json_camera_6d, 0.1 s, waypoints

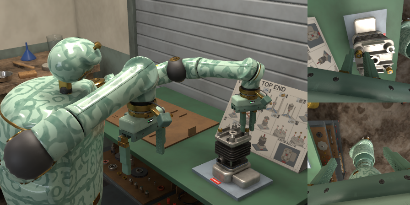R -23 135 963, 3 93 38, -65 30 -70, 110. L 329 89 1413, 3 93 38, -97 12 -21, 22. Base. Camera 833, -3 -93 -38
{"right": {"position": [-0.023, 0.135, 0.963], "rotation": [0.758, 0.227, -0.612, -0.652, 0.303, -0.695], "gripper": 0.110}, "left": {"position": [0.329, 0.089, 1.413], "rotation": [0.237, 0.361, -0.902, -0.971, 0.117, -0.209], "gripper": 0.022}, "base": [0.000, 0.000, 0.000]}

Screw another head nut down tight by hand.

{"right": {"position": [-0.023, 0.134, 0.963], "rotation": [0.758, 0.227, -0.611, -0.652, 0.303, -0.695], "gripper": 0.110}, "left": {"position": [0.329, 0.089, 1.413], "rotation": [0.931, 0.113, -0.346, -0.363, 0.363, -0.858], "gripper": 0.022}, "base": [0.000, 0.000, 0.000]}
